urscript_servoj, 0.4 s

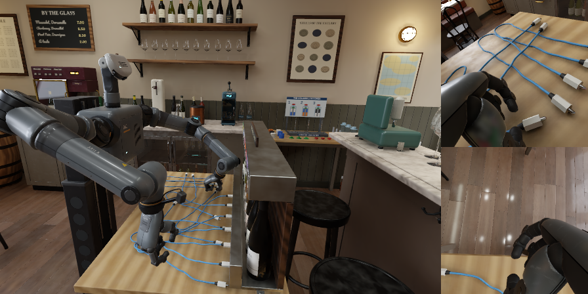R joints 26 118 -54 103 -68 60 -61, 426 -460 178, 34 50 -80, -41 -69 -60, 11, tips 17 27 107, 26 66 109, 6 43 75, -13 41 67. L joints 64 43 -85 69 -93 98 29, 485 210 20, 15 20 -97, 96 -26 10, 11, tips 17 -27 107, 26 -65 109, 6 -44 75, -13 -40 67. Torso joints 667. Base. Camera 601 -997 636, -7 96 -28, 100 8 2
servoj([0.4562, 2.0543, -0.9350, 1.8024, -1.1832, 1.0470, -1.0720]) # right
rq_move(225) # right
set_thumb([0.017, 0.027, 0.107]) # right
set_index([0.026, 0.066, 0.109]) # right
set_middle([0.006, 0.043, 0.075]) # right
set_ring([-0.013, 0.041, 0.067]) # right
servoj([1.1226, 0.7580, -1.4781, 1.2110, -1.6283, 1.7133, 0.5121]) # left
rq_move(225) # left
set_thumb([0.017, -0.027, 0.107]) # left
set_index([0.026, -0.065, 0.109]) # left
set_middle([0.006, -0.044, 0.075]) # left
set_ring([-0.013, -0.040, 0.067]) # left
set_torso([0.667])
set_base([0.000, 0.000, 0.0000])

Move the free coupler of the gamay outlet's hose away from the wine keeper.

rq_move(224) # right
set_index([0.025, 0.066, 0.108]) # right
set_ring([-0.013, 0.041, 0.066]) # right
servoj([1.1082, 0.7243, -1.4903, 1.1553, -1.6437, 1.6894, 0.4823]) # left
rq_move(242) # left
set_thumb([0.017, -0.032, 0.107]) # left
set_index([0.026, -0.060, 0.109]) # left
set_middle([0.006, -0.043, 0.075]) # left
set_base([0.000, 0.000, -0.0003])
